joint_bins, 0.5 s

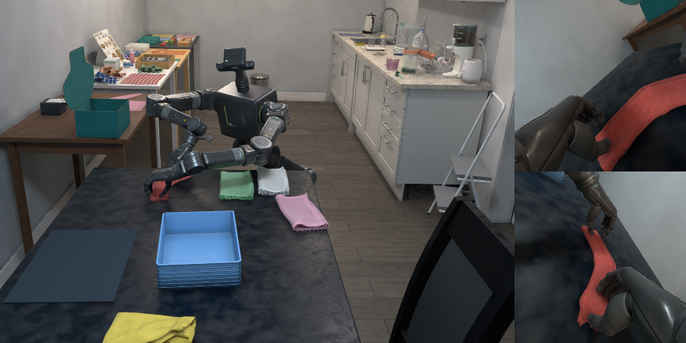R joints 107 11 -97 102 54 -86 96, 529 45 777, 1 -1 -100, 100 -3 1, 41, tips 15 19 124, 21 75 125, 4 74 125, -13 74 122, -27 77 110. L joints 90 28 -70 49 114 -51 -54, 739 130 785, 18 -29 -94, -50 80 -34, 29, tips 15 -25 124, 21 -69 125, 4 -69 125, -12 -69 122, -28 -71 109. Torso joints 133. Base. Camera 1905 1647 1632, -71 -60 -37, -65 76 2

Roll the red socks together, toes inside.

127 128 128 124 128 130 125 33 129 140 125 128 120 127 128 122 127 128 124 128 128 125 128 128 128 128 128 128 128 128 80 128 128 128 128 128 128 128 128 128 128 128 128 128 128 128 128 128 128 128
